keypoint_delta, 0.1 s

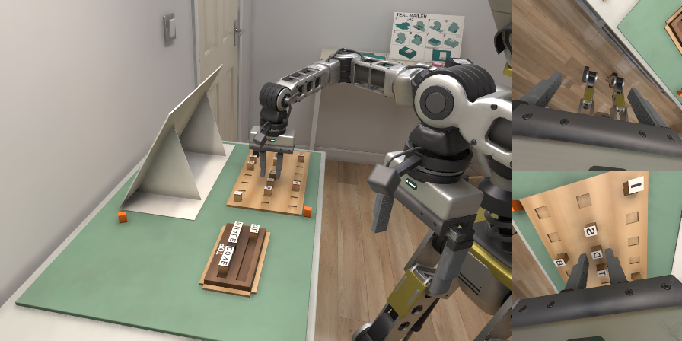R 57 508 886, 0 100 0, -98 0 19, 29. L 209 332 385, 0 100 0, -33 0 95, 110. Base. Camera 570, 2 49 87, 100 -3 0

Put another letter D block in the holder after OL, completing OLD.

R500508500500500500500500500 L500500500 B500500500
